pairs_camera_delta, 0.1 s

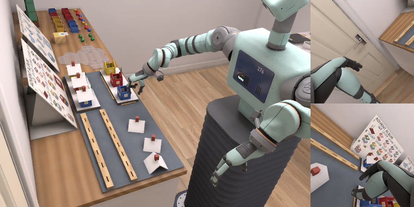R -93 -51 1247, -13 79 60, -99 -6 -13, 15, tips 13 20 105, 13 59 105, 5 36 62. L 194 186 717, -8 79 60, 91 -20 37, 81, tips 13 10 103, 18 -89 104, 3 -90 105. Base. Camera 849, 8 -79 -60

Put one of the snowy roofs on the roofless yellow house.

R: position x=+9 y=+35 z=-34 rotation rx=-0.4 ry=+3.9 rz=+1.0 grip=+1 thumb thumb_x=+0 thumb_y=+0 thumb_z=+0 index index_x=+0 index_y=+0 index_z=+0 middle middle_x=+0 middle_y=+0 middle_z=-1 | L: position x=+0 y=+0 z=+0 rotation rx=+0.1 ry=+0.0 rz=+0.1 | base forward=+0 left=+0 turn_left=+0.0
